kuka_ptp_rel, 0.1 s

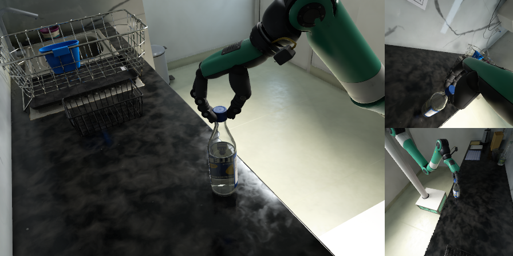R joints 12 23 117 -24 -101 23, 652 -189 231, 8 -7 -99, 67 -74 11, 17, tips 7 38 151, 34 69 152, 10 81 155. Camera 912 306 602, -30 -75 -58, -90 43 -10

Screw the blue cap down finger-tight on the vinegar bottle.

PTP_REL {A1 1.10, A2 -0.31, A3 0.62, A4 3.08, A5 0.70, A6 -3.18}
GRIP(3.6)
SET_thumb({thumb_x -6.5, thumb_y -13.6, thumb_z 3.5})
SET_index({index_x 1.0, index_y 4.7, index_z 1.6})
SET_middle({middle_x 1.3, middle_y 8.5, middle_z 3.0})
